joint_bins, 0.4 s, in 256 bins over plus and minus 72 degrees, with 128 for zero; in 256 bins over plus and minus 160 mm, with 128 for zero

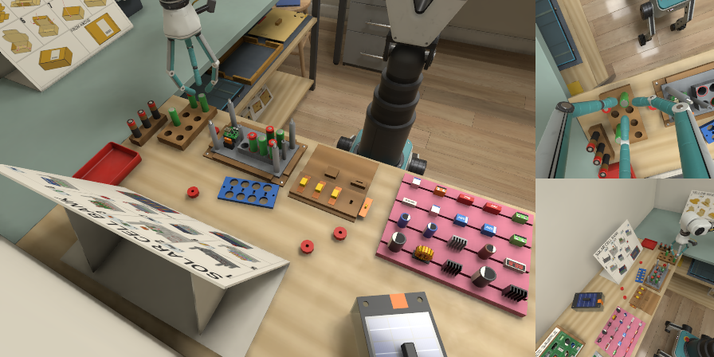R joints 96 88 -79 128 96 -99 1, 432 -435 916, 0 0 -100, 77 64 0, 29, tips 0 -21 200, 18 10 200, -18 11 199. Torso joints 261. Base. Camera 939 54 1409, -52 -32 -79, -45 89 -7

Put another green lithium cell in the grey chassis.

123 129 125 129 122 135 127 42 128 128 128 128 128 128 128 128 128 128 128 128 128
